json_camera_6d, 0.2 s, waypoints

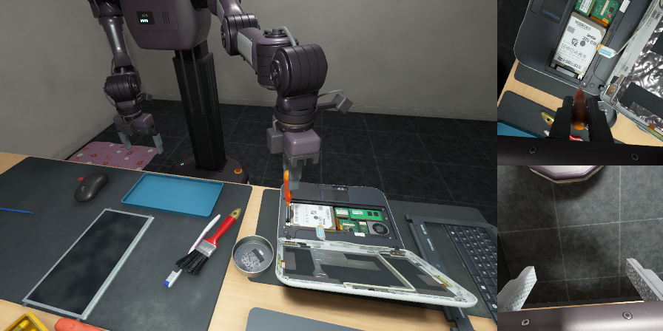R -353 -60 828, 4 78 63, 97 11 -20, 110. L 84 28 484, 5 81 58, 20 56 -80, 17. Camera 1227, -4 -78 -63
{"right": {"position": [-0.353, -0.060, 0.828], "rotation": [0.228, -0.617, 0.753, 0.973, 0.114, -0.201], "gripper": 0.110}, "left": {"position": [0.084, 0.028, 0.484], "rotation": [0.978, -0.161, 0.135, 0.204, 0.564, -0.800], "gripper": 0.017}}

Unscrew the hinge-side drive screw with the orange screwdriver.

{"right": {"position": [-0.353, -0.059, 0.828], "rotation": [0.228, -0.617, 0.753, 0.973, 0.114, -0.202], "gripper": 0.110}, "left": {"position": [0.084, 0.031, 0.486], "rotation": [0.879, -0.314, 0.358, 0.474, 0.496, -0.728], "gripper": 0.000}}
